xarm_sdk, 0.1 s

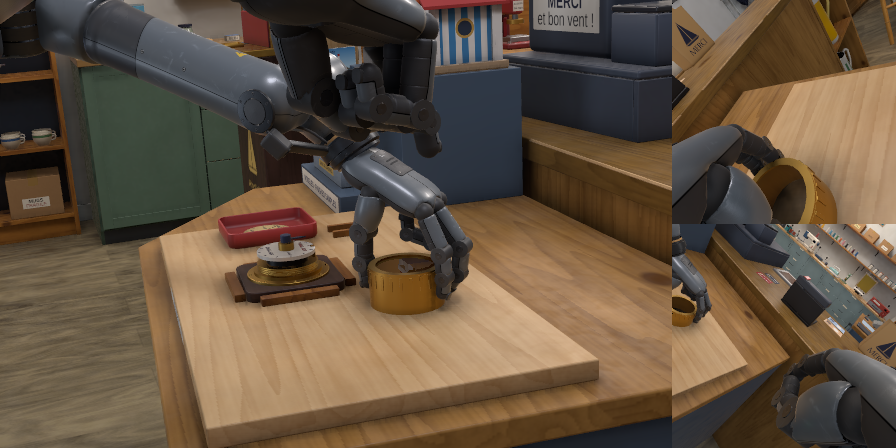R 516 -193 1085, 8 3 -100, 92 37 8, 0, tips 35 77 95, 30 110 120, 6 40 65, -13 38 60. L 651 171 886, -1 0 -100, -77 64 1, 71, tips 16 -5 124, 28 -93 125, 6 -93 124, -13 -40 60. Camera 383 -698 1195, 22 94 -26, 97 -24 -7
right.set_servo_cartesian([516.4, -192.9, 1084.9, 175.1, 0.0, 112.0])
right.set_gripper_position(0)
right.move_thumb(35.3, 77.0, 94.6)
right.move_index(29.5, 109.9, 120.3)
right.move_middle(5.6, 40.2, 64.8)
right.move_ring(-13.0, 37.9, 59.8)
left.set_servo_cartesian([650.9, 170.6, 886.1, 179.7, -0.2, -129.7])
left.set_gripper_position(631)
left.move_thumb(16.0, -5.1, 124.2)
left.move_index(27.8, -93.2, 125.0)
left.move_middle(5.6, -92.5, 124.4)
left.move_ring(-13.3, -40.4, 60.4)

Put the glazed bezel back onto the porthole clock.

right.set_servo_cartesian([516.3, -192.9, 1084.9, 175.1, 0.0, 112.0])
right.move_thumb(35.3, 77.0, 94.5)
right.move_index(29.9, 109.9, 120.3)
right.move_middle(5.6, 40.3, 64.7)
right.move_ring(-12.5, 37.3, 60.4)
left.set_servo_cartesian([650.9, 171.0, 888.9, 179.7, -0.2, -129.7])
left.set_gripper_position(501)
left.move_thumb(18.4, -28.4, 123.0)
left.move_index(26.9, -80.0, 125.4)
left.move_middle(5.6, -81.1, 123.7)
left.move_ring(-13.2, -40.9, 57.8)
